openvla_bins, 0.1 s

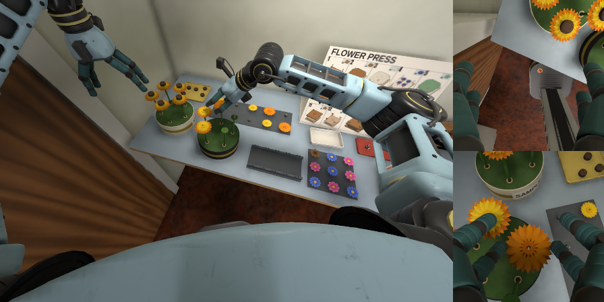R -28 -180 540, -56 12 82, 49 -75 44, 66, tips 19 -41 131, 19 41 131, -19 34 132, -19 -34 132. L -299 -183 420, 0 51 86, 99 -12 7, 112, tips 19 66 131, 19 -66 131, -19 -66 131, -19 66 131. Base. Camera 550, 0 -51 -86

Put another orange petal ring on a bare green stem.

128 129 128 128 128 128 151 128 128 128 128 128 128 128 128 128 128 128 128 128 128 128 128 128 128 255 128 128 128 128 128 128 128 128 128 128 128 128 128 128 128
